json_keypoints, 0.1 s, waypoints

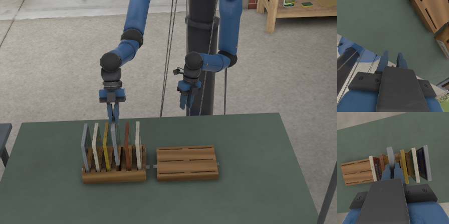R 761 27 272, 41 23 -88, 50 -87 0, 13. L 397 157 136, 19 -8 -98, 85 -49 20, 27. Base. Camera 1746 815 1303, -68 -38 -63, -47 88 -2
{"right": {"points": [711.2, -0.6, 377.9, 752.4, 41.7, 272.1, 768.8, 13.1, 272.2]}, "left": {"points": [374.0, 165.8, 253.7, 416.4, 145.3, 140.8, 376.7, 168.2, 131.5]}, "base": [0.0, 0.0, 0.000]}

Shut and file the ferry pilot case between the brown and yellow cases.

{"right": {"points": [710.7, -0.3, 322.6, 755.3, 36.0, 216.8, 765.3, 18.6, 216.9]}, "left": {"points": [373.7, 165.8, 253.9, 416.0, 145.3, 141.0, 376.3, 168.1, 131.7]}, "base": [0.3, 0.5, 0.000]}
